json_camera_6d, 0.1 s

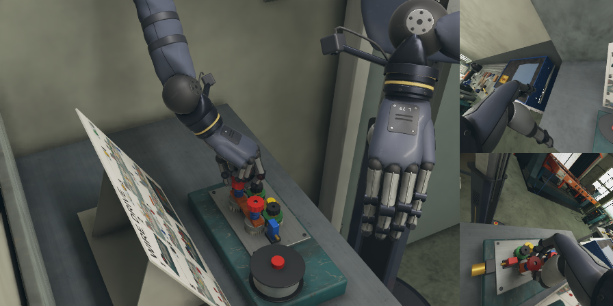R 19 53 1119, 0 79 62, 97 15 -19, 22, tips 5 28 123, 25 64 125, 6 66 125, -10 41 58, -21 40 53. L 192 58 734, 0 78 62, 26 -60 76, 96, tips 15 12 123, 21 -106 124, 4 -106 125, -13 -107 122, -28 -104 102. Camera 1739, 0 -78 -62
{"right": {"position": [0.019, 0.053, 1.119], "rotation": [0.248, -0.599, 0.761, 0.969, 0.155, -0.194], "gripper": 0.022, "thumb": [0.005, 0.028, 0.123], "index": [0.025, 0.064, 0.125], "middle": [0.006, 0.066, 0.125], "ring": [-0.010, 0.041, 0.058], "little": [-0.021, 0.040, 0.053]}, "left": {"position": [0.192, 0.058, 0.734], "rotation": [-0.966, -0.163, 0.201, 0.259, -0.599, 0.758], "gripper": 0.096, "thumb": [0.015, 0.012, 0.123], "index": [0.021, -0.106, 0.124], "middle": [0.004, -0.106, 0.125], "ring": [-0.013, -0.107, 0.122], "little": [-0.028, -0.104, 0.102]}}

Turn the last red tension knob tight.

{"right": {"position": [0.019, 0.053, 1.118], "rotation": [0.244, -0.600, 0.762, 0.970, 0.152, -0.190], "gripper": 0.007, "thumb": [0.016, 0.050, 0.116], "index": [0.023, 0.054, 0.121], "middle": [0.006, 0.055, 0.120], "ring": [-0.010, 0.041, 0.057], "little": [-0.021, 0.040, 0.053]}, "left": {"position": [0.192, 0.058, 0.734], "rotation": [-0.966, -0.163, 0.201, 0.259, -0.599, 0.758], "gripper": 0.096, "thumb": [0.015, 0.012, 0.123], "index": [0.021, -0.106, 0.124], "middle": [0.004, -0.106, 0.125], "ring": [-0.013, -0.107, 0.122], "little": [-0.028, -0.104, 0.102]}}
